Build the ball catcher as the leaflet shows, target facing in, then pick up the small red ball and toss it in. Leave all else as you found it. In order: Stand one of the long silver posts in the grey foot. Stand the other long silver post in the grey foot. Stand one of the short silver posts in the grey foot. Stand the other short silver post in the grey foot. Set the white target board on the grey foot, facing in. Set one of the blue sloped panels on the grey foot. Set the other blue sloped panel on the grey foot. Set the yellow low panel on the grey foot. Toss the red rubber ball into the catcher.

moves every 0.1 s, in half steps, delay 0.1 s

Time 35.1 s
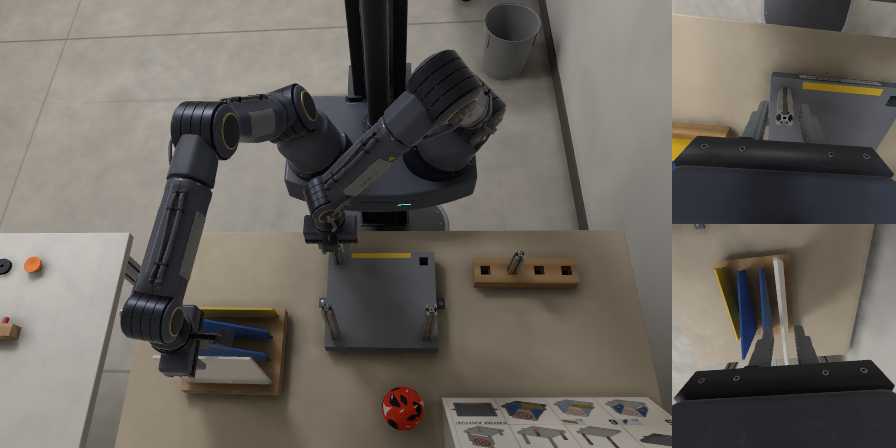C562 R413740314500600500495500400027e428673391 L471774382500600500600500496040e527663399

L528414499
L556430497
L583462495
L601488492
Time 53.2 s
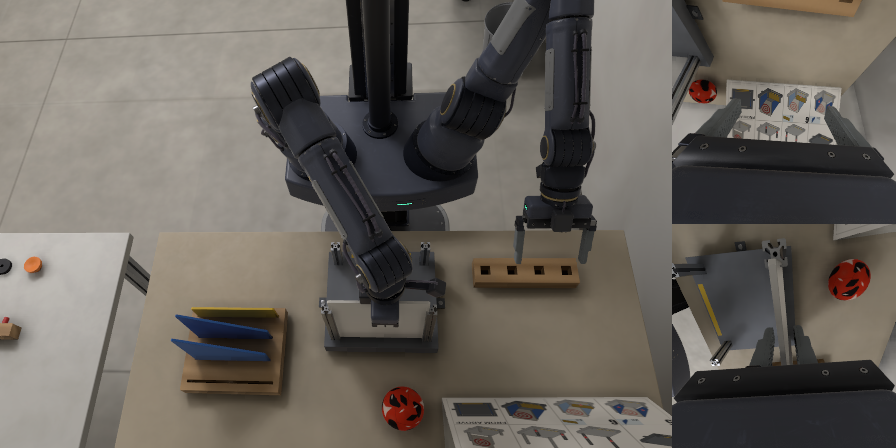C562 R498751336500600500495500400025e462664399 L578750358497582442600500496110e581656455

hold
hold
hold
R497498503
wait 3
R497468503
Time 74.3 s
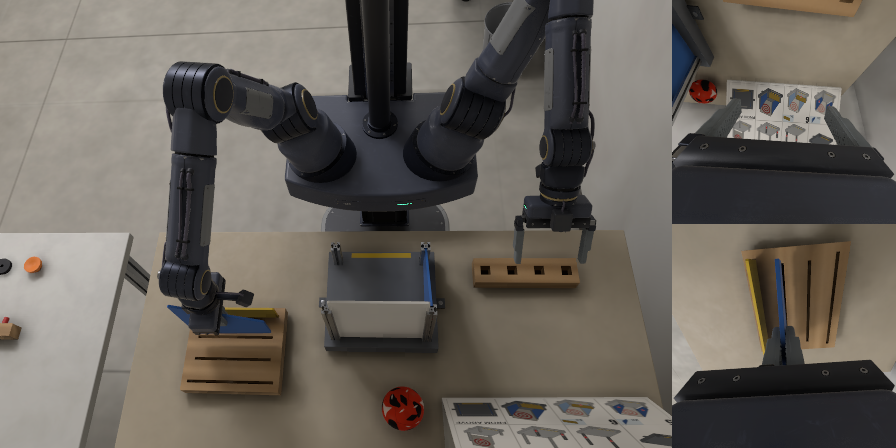C562 R415763339500600500502500400004e427663405 L578750358498582442600500496110e581656455

R545456519500464500500
R547458518500462500500
R545460519500462500500
R548460519502462499500
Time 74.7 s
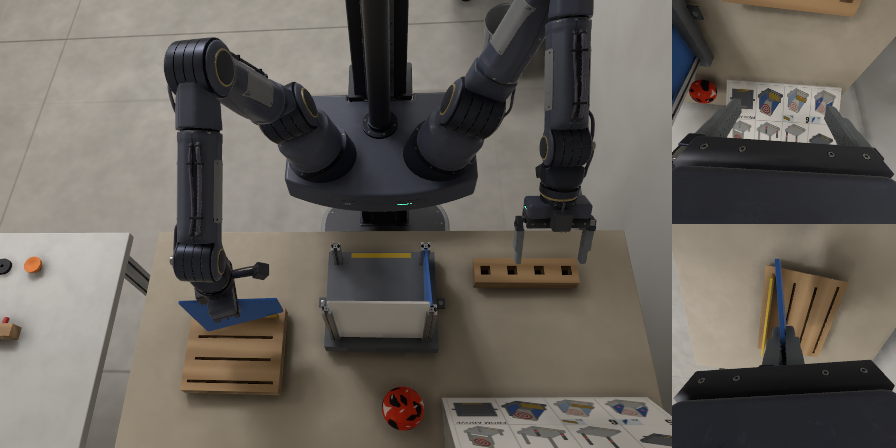C562 R425754343500600499529500404004e427659412 L578750358498582442600500496110e581656455

R549456521500462500500
R548458519500464500500
R548458519500464500500
R548458519500462500500
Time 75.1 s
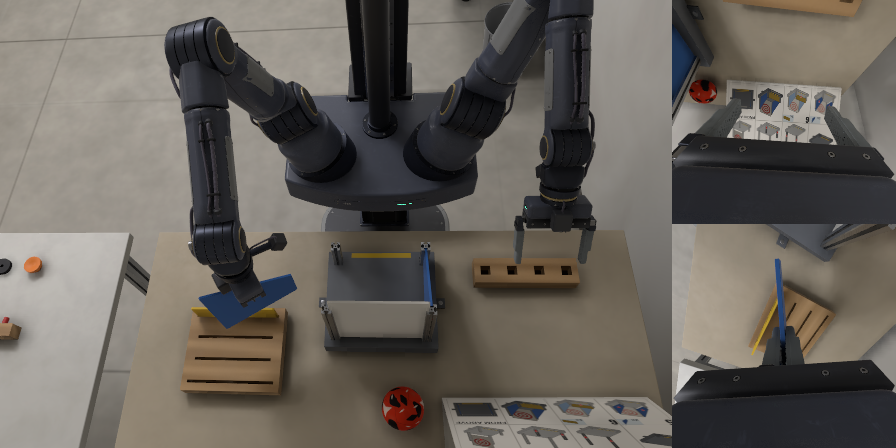C562 R436745347500600499555500417004e428656419 L578750358498582442600500496110e581656455

R548460519500462500500
R548458519502464499500
R547458521502464499500
R548458519500462500500
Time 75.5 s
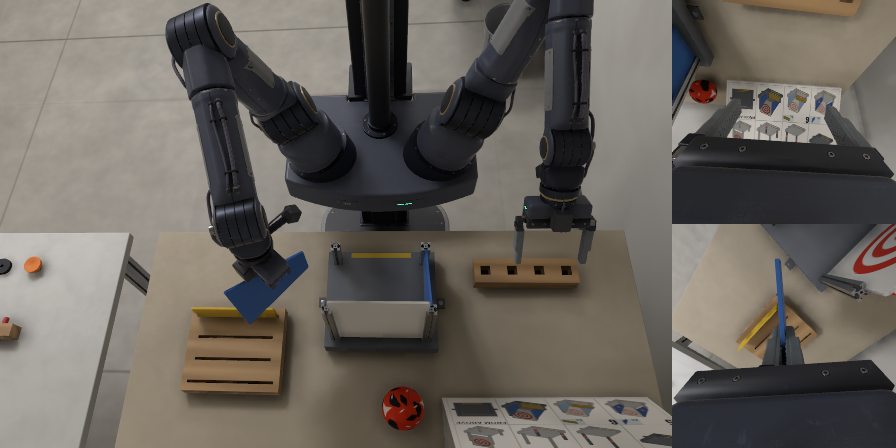C562 R447735351500600500579500438004e428654423 L578750358498582442600500496110e581656455

R548458519500462500500
R547458521500464500500
R547458521500462500500
R548458519500462500500
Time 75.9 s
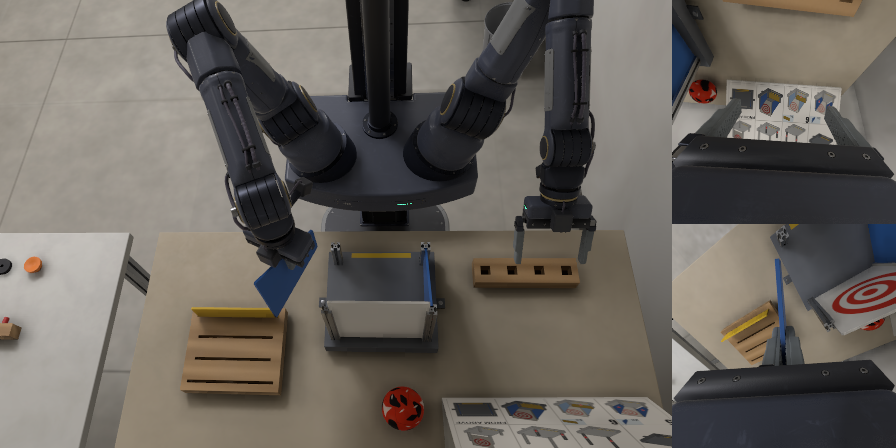C562 R457727355500600500592500460004e429654426 L578750358498582442600500496110e581656455

R548458519500464500500
R547460521500464500500
R543466519500464500500
R538478517500468500500
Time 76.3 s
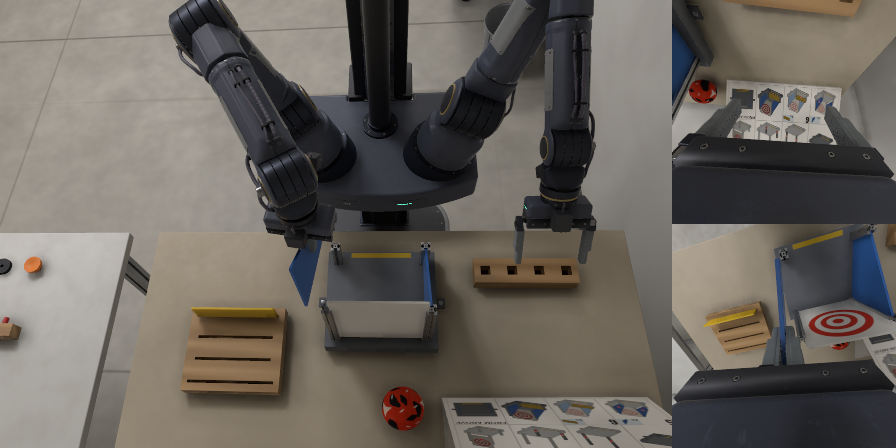C562 R467719358500600500599500487004e430653427 L578750358498582442600500496110e581656455

R525506510500480500500
R510526505
R501522504
hold
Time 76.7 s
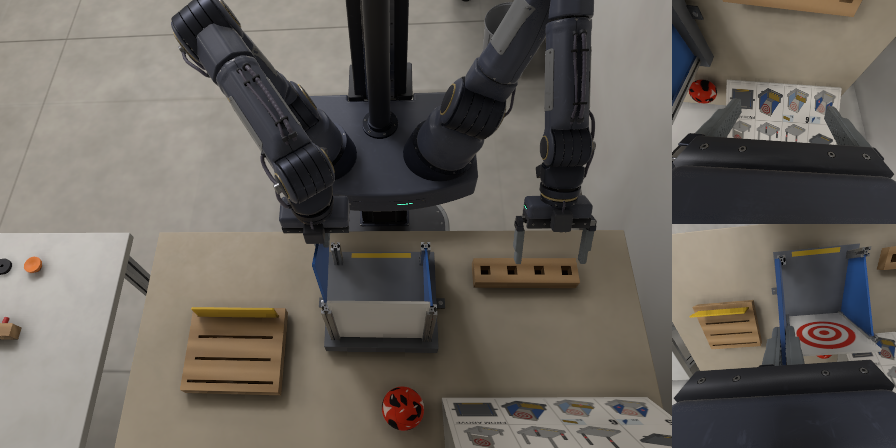C562 R470722360499600500600501496004e431653426 L578750358498582442600500496110e581656455

hold
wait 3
R497498503
hold
hold
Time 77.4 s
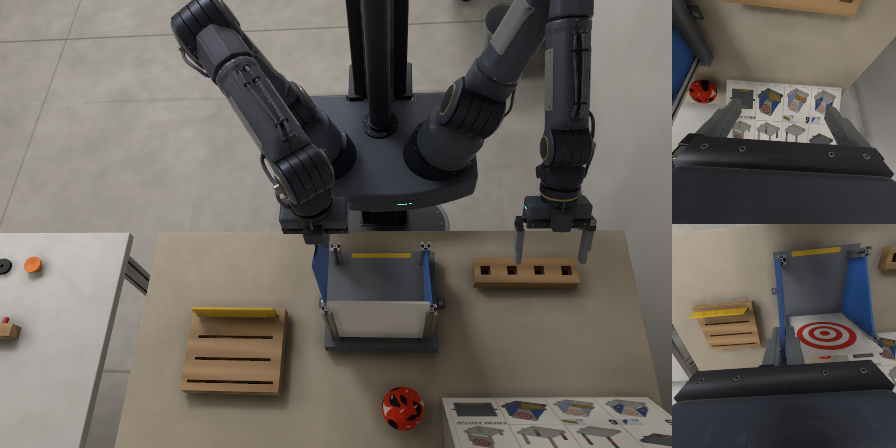C562 R470722360500600500600500496004e430653426 L578750358498582442600500496110e581656455

hold
R501506502
R503516500
R501520502
R500518503
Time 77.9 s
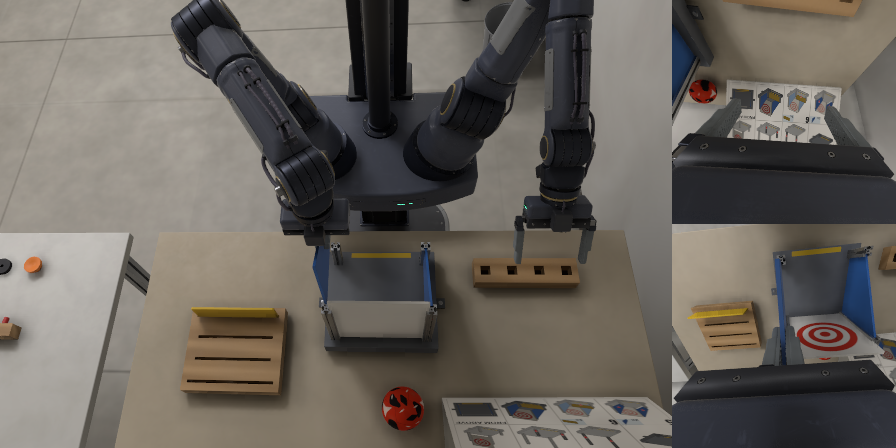C562 R471724359500600500600500496004e431653426 L578750358498582442600500496110e581656455

R500512503
hold
hold
hold
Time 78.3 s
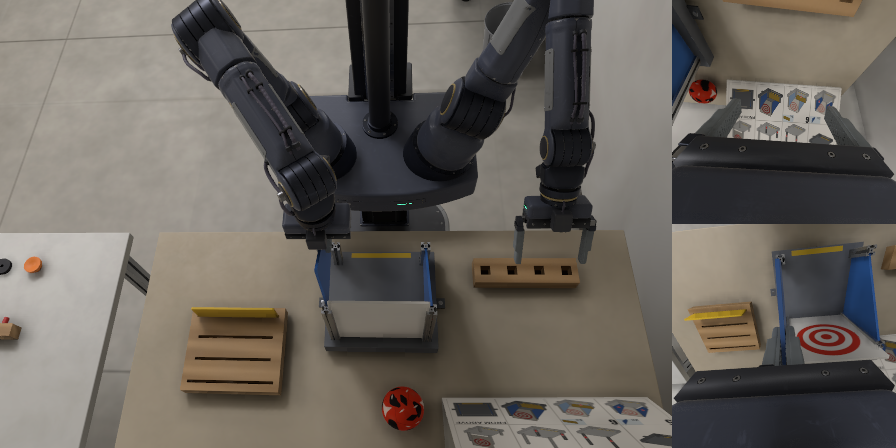C562 R471727359500600500600500496004e431653425 L578750358498582442600500496110e581656455

R498524501
R498554501
R498572504
R498574504499500498500
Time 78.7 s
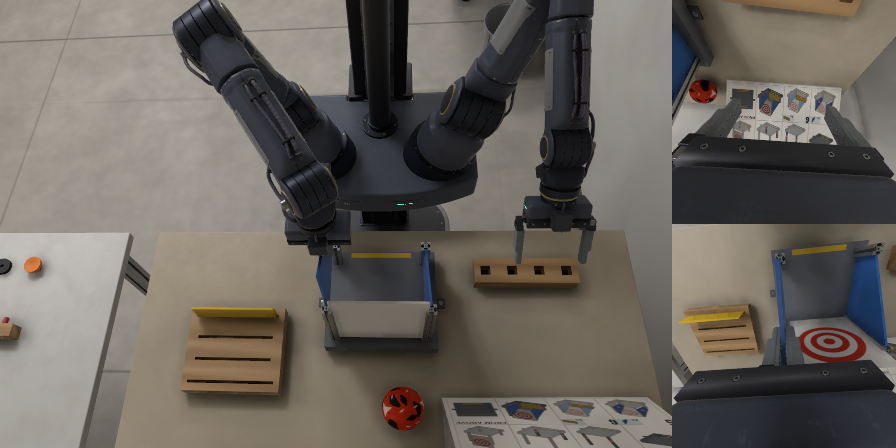C562 R471737359500600500600500496004e432654423 L578750358498582442600500496110e581656455

R498564504
R498550501
R500534503
R500526503
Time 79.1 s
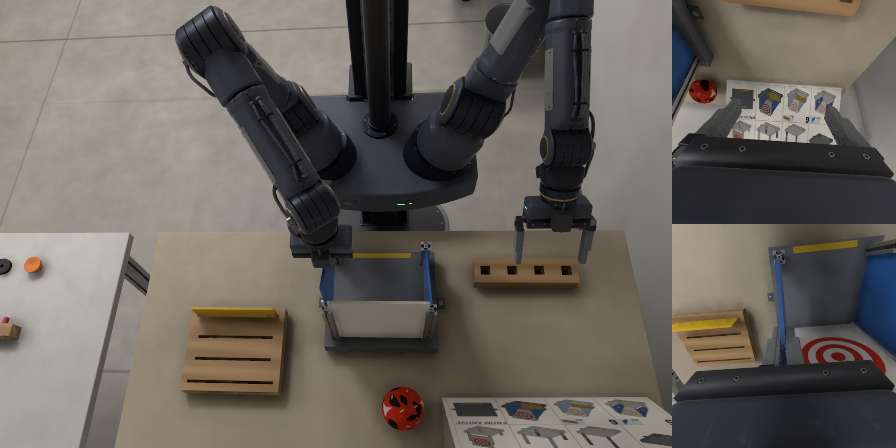C562 R471749359500600500600500496004e433655419 L578750358498582442600500496110e581656455

R500520503
R498518501
R497510503
R498502504
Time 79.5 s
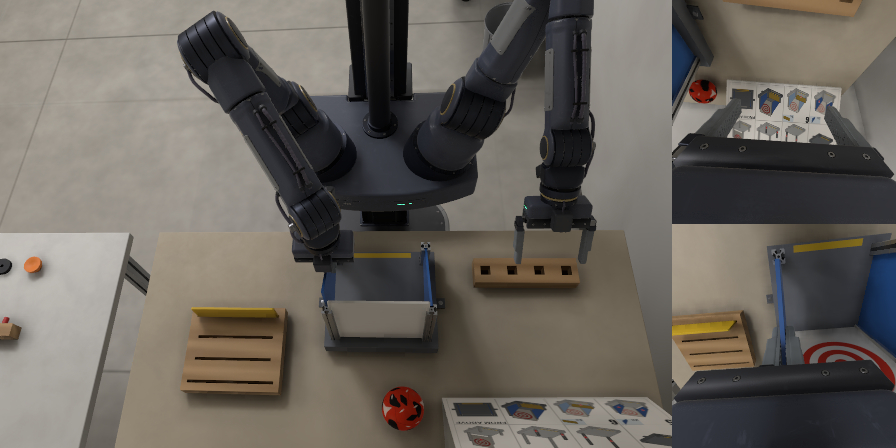C562 R470753359500600500600500496004e434655417 L578750358498582442600500496110e581656455

R500498503
hold
hold
hold
R498530501
